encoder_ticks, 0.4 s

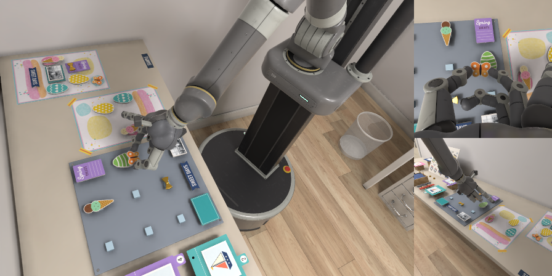R joints -4 36 -13 120 55 -11 64, 647 -133 897, 48 -29 -83, -48 -87 3, 33, tips 0 -35 175, 30 126 155, 0 21 179, -30 -25 119. Torso joints 789. Camera 916 242 1631, -52 -31 -80, -69 70 18
1998,2460,1905,3410,2672,1920,2774,33,0,-35,175,30,126,155,0,21,179,-30,-25,119,789

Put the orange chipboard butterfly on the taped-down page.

2146,2477,1935,3364,2590,1952,2764,30,0,-33,175,30,126,155,0,19,178,-30,-25,119,789
